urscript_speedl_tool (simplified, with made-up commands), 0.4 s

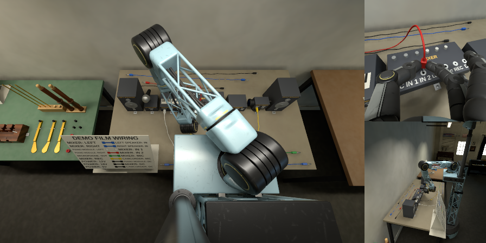R 123 999 532, 31 49 81, 94 -2 -34, 7, tips 0 -21 176, 30 93 177, 0 10 177, -30 93 177. Base. Head 0 69. Camera 1114, 0 93 36, 100 0 0

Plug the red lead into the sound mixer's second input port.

speedl(in_tool([-0.033, 0.001, 0.020, -0.01, 0.01, -0.01]), a=5)
rq_move(255)
set_thumb([0.000, 0.000, 0.000])
set_index([0.000, 0.000, 0.000])
set_middle([0.000, 0.000, 0.000])
set_ring([0.000, 0.000, 0.000])
set_base([0.000, 0.000, 0.000])
set_head([0.00, 0.00])
